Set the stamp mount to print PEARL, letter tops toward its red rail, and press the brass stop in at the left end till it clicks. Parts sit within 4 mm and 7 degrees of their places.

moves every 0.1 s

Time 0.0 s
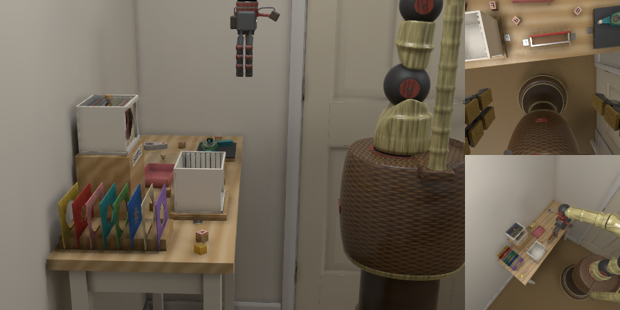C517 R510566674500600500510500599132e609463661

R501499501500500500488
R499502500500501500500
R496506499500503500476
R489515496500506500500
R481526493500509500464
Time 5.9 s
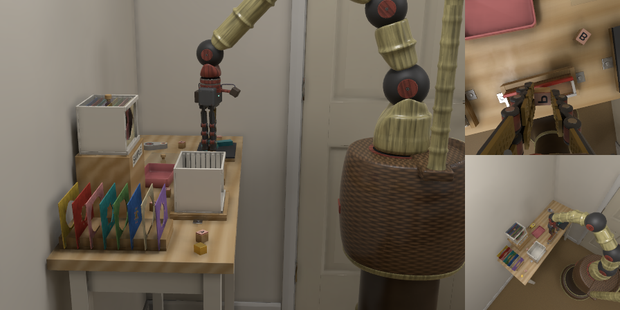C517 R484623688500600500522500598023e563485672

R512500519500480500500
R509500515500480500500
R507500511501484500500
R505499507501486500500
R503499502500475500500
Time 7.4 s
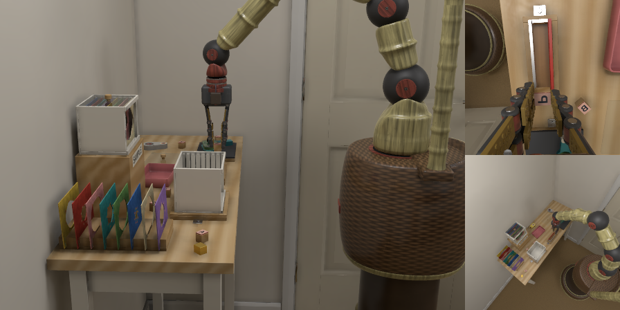C517 R488623695501600500400501504023e565485675

hold
R501498500
hold
R501498499
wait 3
R501501500500499501500
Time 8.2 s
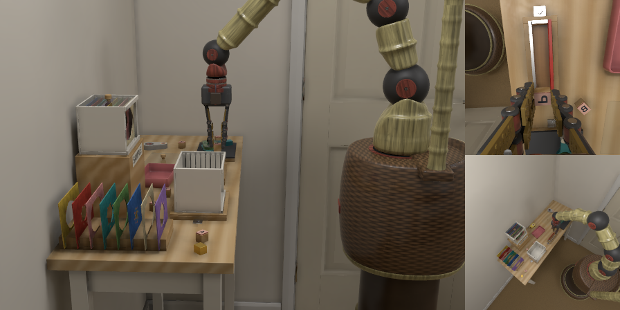C517 R488623695501600500400501505023e565485675

R501504501
R501506501
R500508501
R500509501
R501509501500499500500
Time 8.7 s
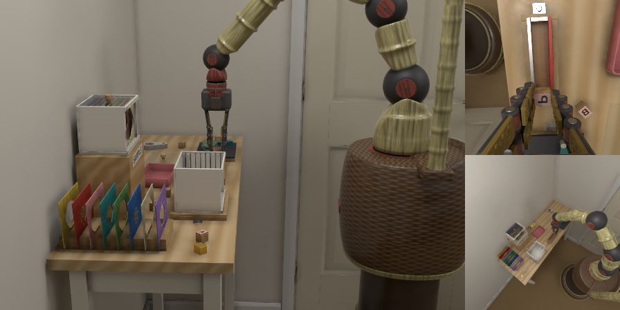C517 R487627695500600500400500504023e563487676

R501508501
R502507501
R501506502
R501505503
R501504502
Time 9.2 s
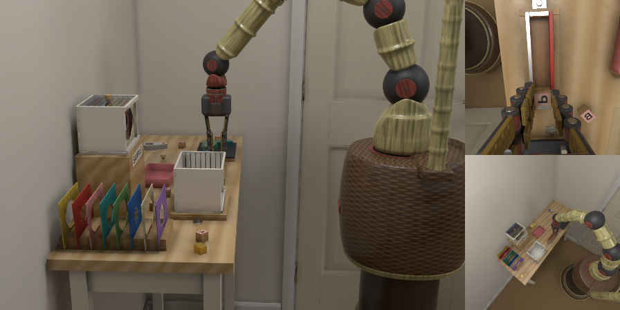C517 R487632696500600500400500503023e560489677

R501502501
R501500500
hold
hold
R501499500500500500517
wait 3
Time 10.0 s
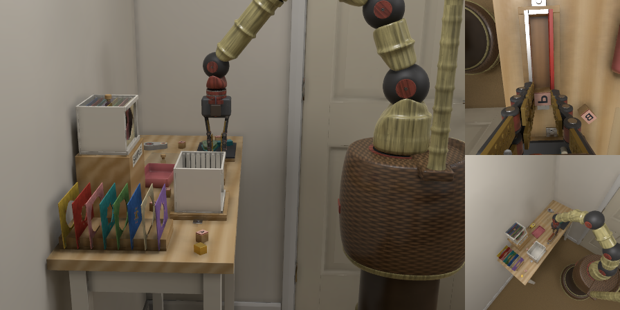C517 R487633696500600500400500503023e560489677

hold
hold
hold
hold
hold
hold
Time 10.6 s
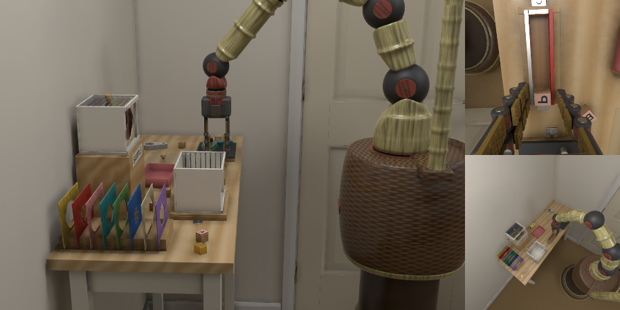C517 R487633696500600500400500503040e560489677

R501493500
R501487500
R500478502500502500500
R499474506500506500500
R494478516500512500500
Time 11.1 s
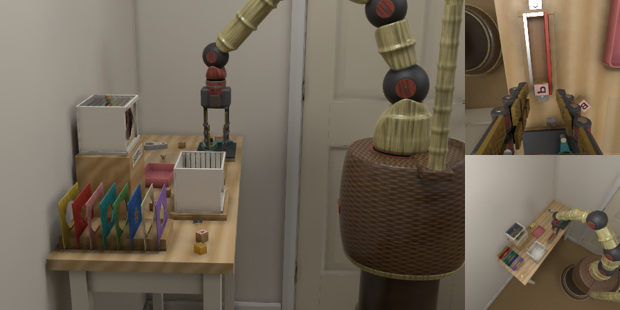C517 R487624698500600500400500509040e563486676

R488487526500517500500
R482495538500519500500
R478499547500520500500
R477499552500520501500
R476498553500520501500
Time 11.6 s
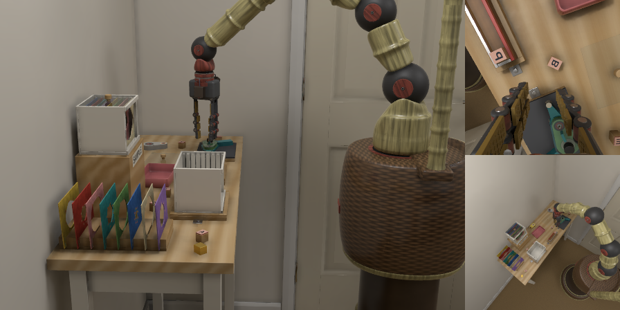C517 R476623720500600499409500542040e557492686

R477498552501520500500
R476498551501520500500
R476498551501520501500
R476499550501520501500
R478499548501520501500
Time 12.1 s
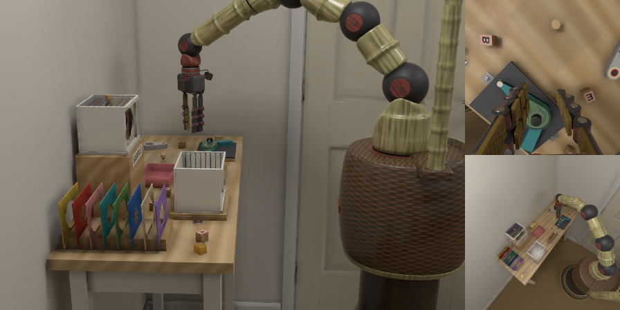C517 R462623747500600499430501572040e548506701

R480500543501520501500
R483504537501520501500
R485509531502520500500
R488513524502520500500
R491514518501520501500
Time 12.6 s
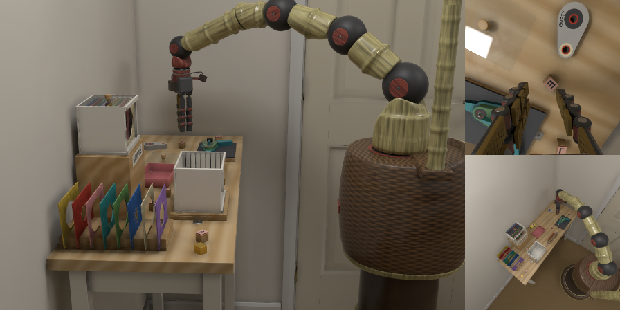C517 R454628765501600500461501592040e540524712

R495511512501517501500
R498506507501516501500
R499501502501528501500
R501499500501541500500
R501498499501543500500
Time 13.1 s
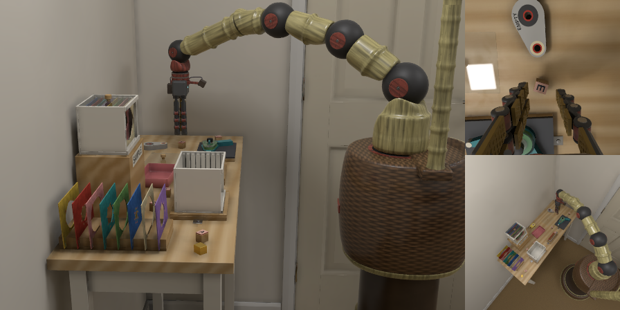C517 R452631768500600500512500599040e539529714

R501499498500537500500
R501498498500522500500
R502498499500508500500
hold
hold
hold
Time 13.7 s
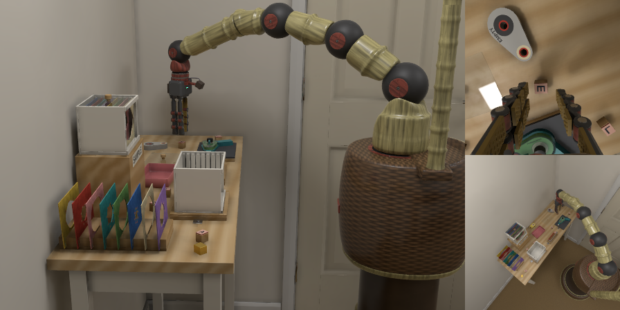C517 R452631768500600500538500593040e539530714

R501498498
R501498497
hold
hold
hold
R501501499
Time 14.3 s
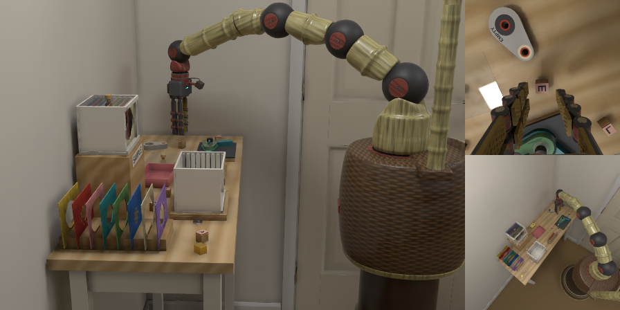C517 R452631767500600500537500593040e539529714

R501505498500501501500
R501514498
R502520499
R502520499
R501514499500500500477
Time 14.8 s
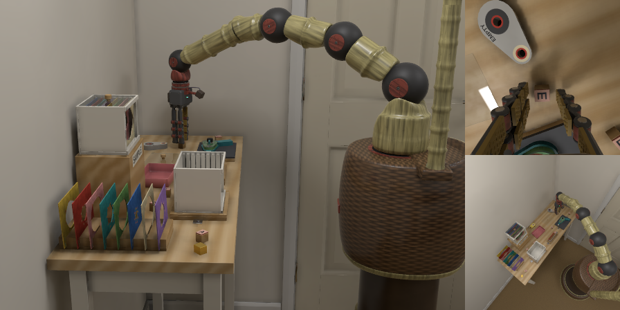C517 R452640767500600500538500592040e538533715

R501507498
R501503498
hold
R502499499
hold
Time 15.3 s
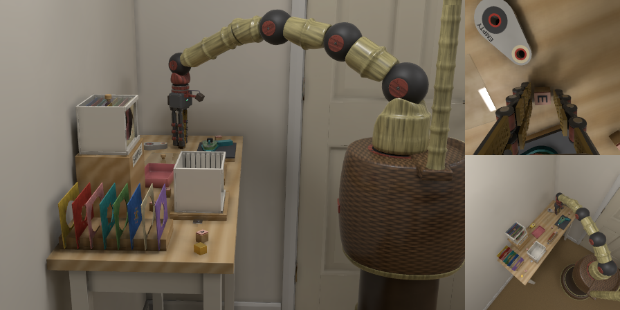C517 R452642767500600500538500592029e537535715

hold
hold
hold
R501490499500500500493
R501480498500500500504
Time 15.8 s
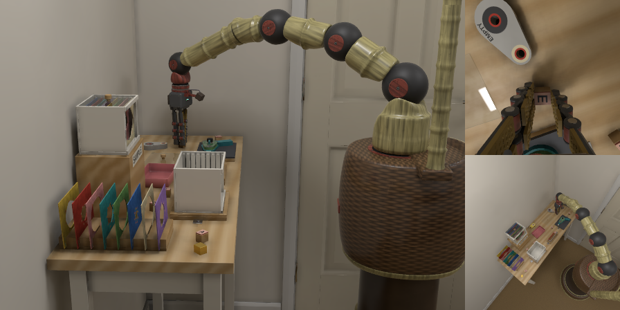C517 R452641767500600500538500592023e537534715

R502464496501501500500
R505455492500503500500
R508458483500507500500
R513471473500511500500
R517485462500514499500
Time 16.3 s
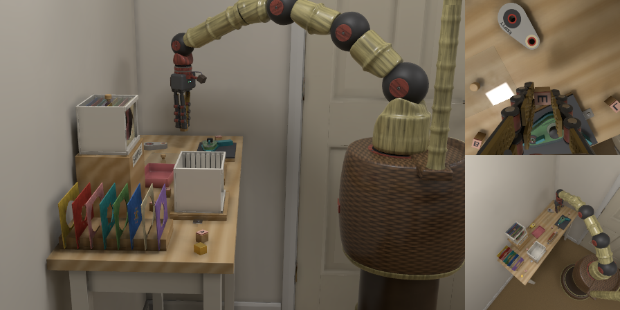C517 R456623759499600501549500587023e542519710

R520493455500517499500
R522498451500518499500
R523498450500519500500
R523498450499519500500
R523498451499519500500
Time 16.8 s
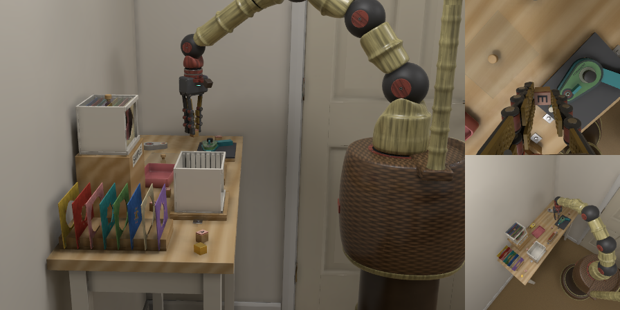C517 R467623734499600501575500566023e550502696

R522498451499518500500
R522498450499518499500
R522498450499519499500
R522498451500519500500
R521499455500519500500
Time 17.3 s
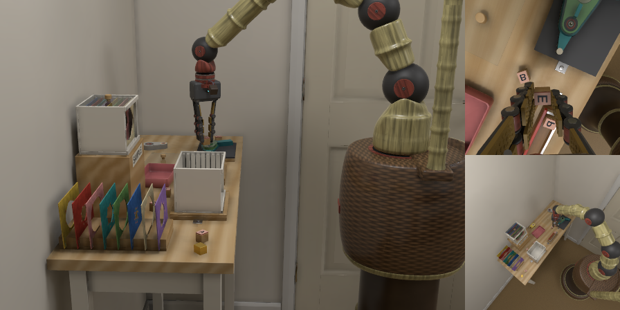C517 R478623709499600501593500538023e559491683

R519498459499518500500
R517500464499518499500
R514501470499518500500
R512502476499518500500
R509502482500516500500
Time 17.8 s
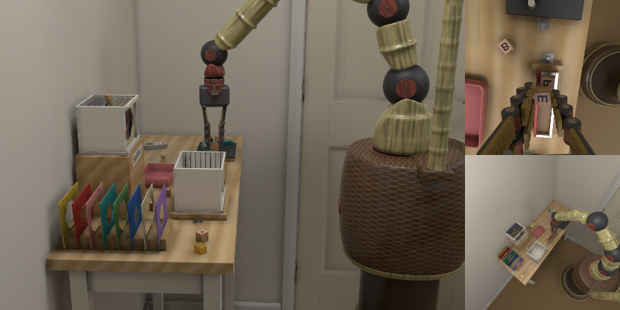C517 R486624693499600501600500506023e564486674

R506501488500512500500
R504500493499507500500
R503499497499503500500
R502499499
hold
hold
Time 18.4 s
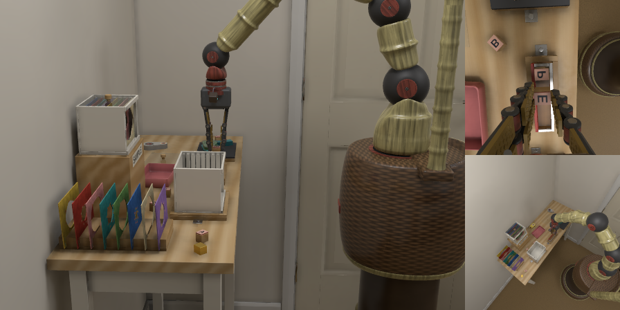C517 R487624690500600500600500497023e565485673

hold
hold
R501499502
hold
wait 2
R500502502500500496500
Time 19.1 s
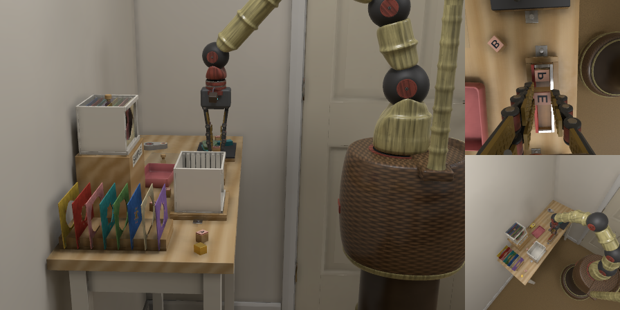C517 R487625690500600500600500497023e565485673

R500506503500500493500
R499510502500500494500
R500511501
R502509500
R503506501
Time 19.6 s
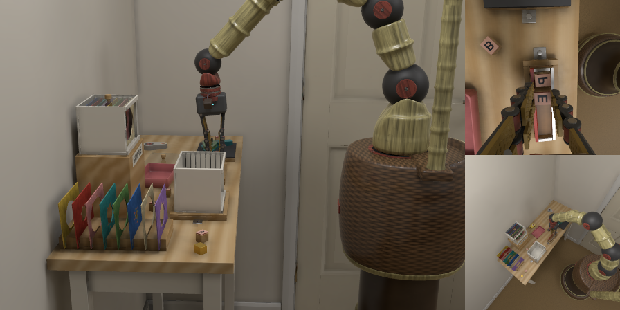C517 R486630691507600500600493497023e559490674

R502505502500500503500
R502505503500500504500
R502504502500500505500
R502502501500500505500
R502501500
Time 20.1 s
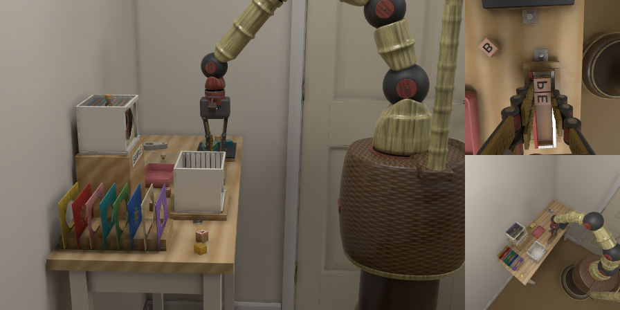C517 R487633692501600500600499497023e560489675

hold
hold
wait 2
R501499500500500500517
hold
hold
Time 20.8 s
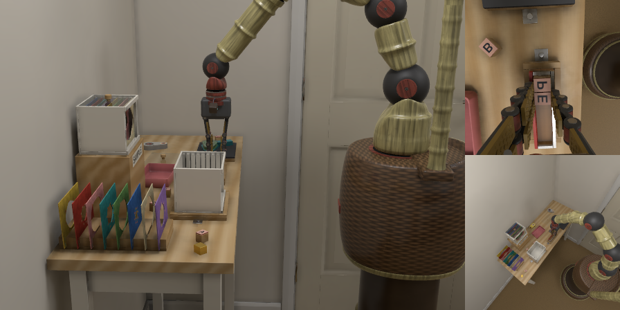C517 R487633692500600500600500497023e560489675

hold
hold
hold
hold
hold
hold
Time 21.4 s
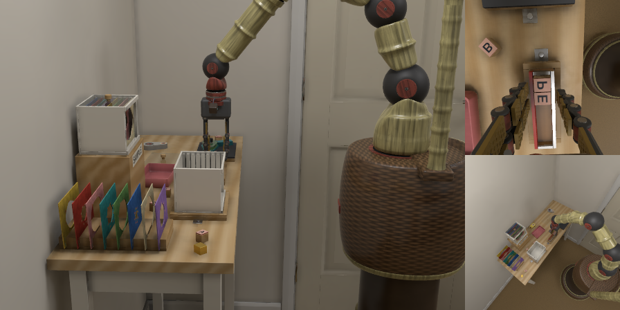C517 R487633692500600500600500497040e560489675

hold
R501490500
R501480500
R501465500
R502454500
R501449499
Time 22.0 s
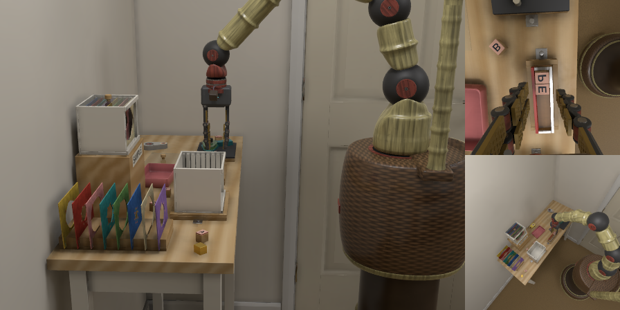C517 R487621692500600500600500497040e567483673

R500453496
R499467487500497500500
R499481476500495500500
R499492461500493499500
R498496451500491499500
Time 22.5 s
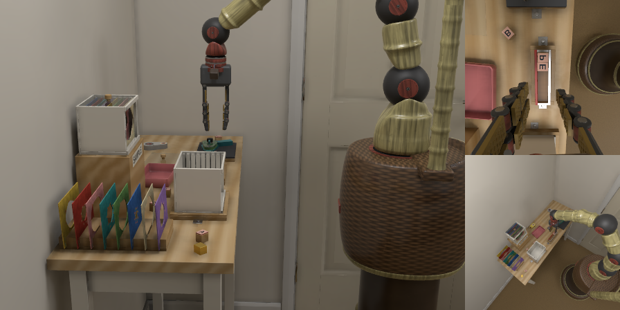C517 R487606682500600501600500503040e574478668

R498498444500490500500
R499499442499489500500
R499499442499489500500
R499499443499490500500
R498498443499490500500
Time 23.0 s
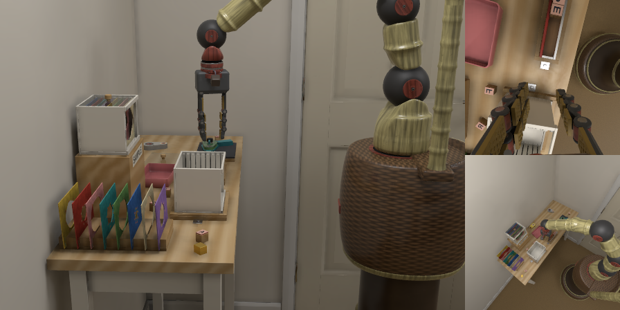C517 R486606652500600501598500521040e573477656

R498498443499490500500
R498499442499489500500
R498499442499489500500
R498499443499490500500
R497498443499490500500
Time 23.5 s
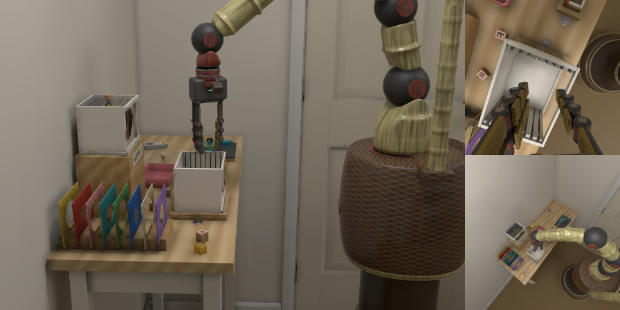C517 R484606621500600501592499539040e571480644

R498499443499490500500
R498498443498490501500
R498498443498490500500
R498499444499489500500
R498505447499489500500
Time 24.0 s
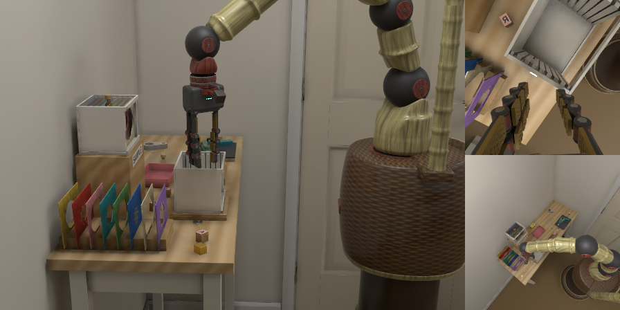C517 R483606591500600501583499556040e566485631

R498513451499490500500
R499526458499490500500
R499537465499490501500
R500543473499490501500
R500540480499491501500
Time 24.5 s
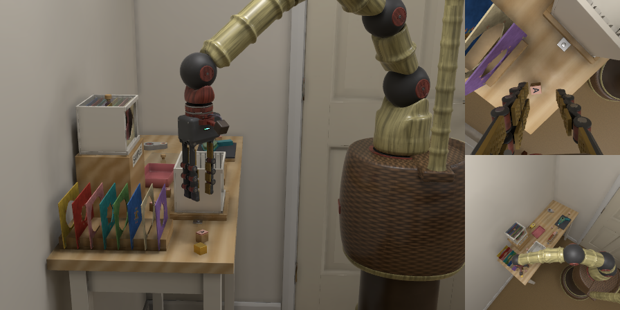C517 R482621569500600501571499570040e559496617

R500530487499494500500
R500518493499496500500
R500507498
R501501500
hold
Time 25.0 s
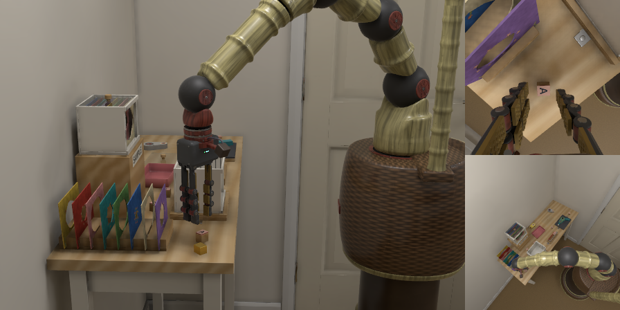C517 R482631565500600501566499575040e556502613

hold
R503502500499501501500
R505507500499502501500
R505515500
R503520500
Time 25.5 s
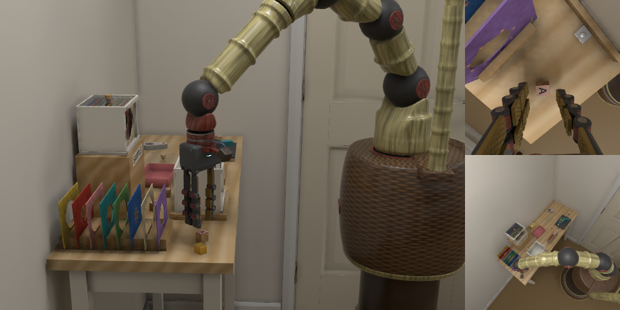C517 R483634564499600500568501574040e556503613

R502520501
R501514501500500500477
R500507501
R501503501
R501500501
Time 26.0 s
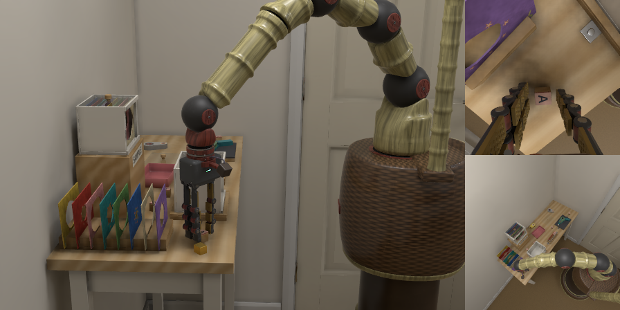C517 R483642564500600500568500574040e553507611

R502499501
hold
hold
hold
hold
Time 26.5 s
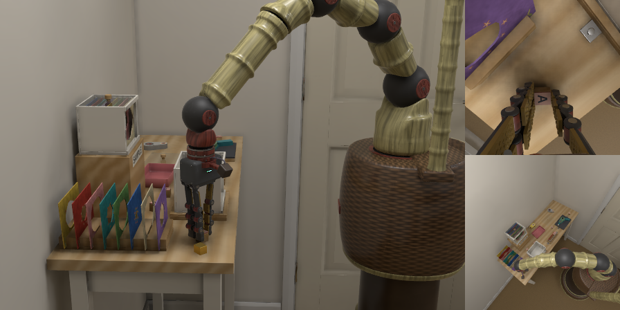C517 R483642564500600500568500574024e553507611

R501490501500500500493
R501480501500500500504
R501464501
R501452501
R501444501
